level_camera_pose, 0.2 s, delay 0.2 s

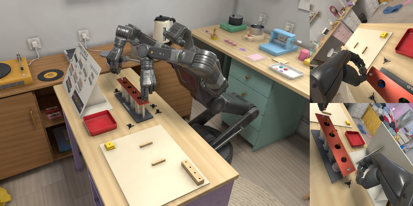R -217 721 1374, 0 100 0, -45 0 -89, 21, tips 15 29 124, 24 64 125, 5 64 125, -10 42 56, -22 41 51. L -49 723 1102, 0 100 0, -5 0 100, 21, tips 15 -28 124, 24 -64 125, 6 -65 125, -10 -42 56, -22 -41 51. Base. Camera 878, 0 57 82, 100 0 0
R446680593500600500455500411021t500500500i500500500m500500500r500500500l500500500 L488681525500600500495500600021t500500500i500500500m500500500r500500500l500500500 B500500500

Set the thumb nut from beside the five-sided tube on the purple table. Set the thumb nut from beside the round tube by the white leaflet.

R436694602500600500435500424006t501519494i498491498m500490496l501500501 L491682522500600500544500590006t501482495i499508498m500509497
